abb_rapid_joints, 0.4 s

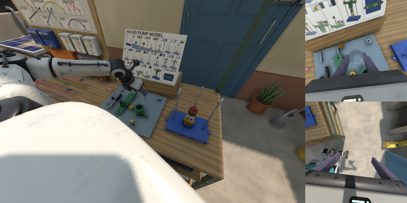R joints 147 73 -113 108 -64 115 -142, 337 -381 367, 0 0 -100, 0 -100 0, 128. L joints 106 96 -119 120 60 -57 46, 441 469 109, 49 11 -86, 21 -98 0, 52. Torso joints 359. Base. Head 45 46. Camera 127 57 550, 50 49 -71, 70 -71 0
T_ROB_R: MoveAbsJ [146.9,73.1,-112.6,108.5,-63.8,115.2,-141.9], vmax, fine, tool0;
T_ROB_R: g_MoveTo 128.0;
T_ROB_L: MoveAbsJ [106.4,95.6,-119.5,120.1,60.3,-56.8,45.9], vmax, fine, tool0;
T_ROB_L: g_MoveTo 52.4;
Set_torso [359.5];
Set_base [0.0,0.0,0.0];
Set_head [44.7,45.5];

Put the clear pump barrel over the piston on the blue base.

T_ROB_R: MoveAbsJ [146.9,73.2,-112.6,108.5,-63.8,115.2,-141.9], vmax, fine, tool0;
T_ROB_L: MoveAbsJ [107.0,95.7,-118.2,120.6,61.4,-58.4,45.4], vmax, fine, tool0;
T_ROB_L: g_MoveTo 41.7;
Set_base [-0.2,0.0,0.0];
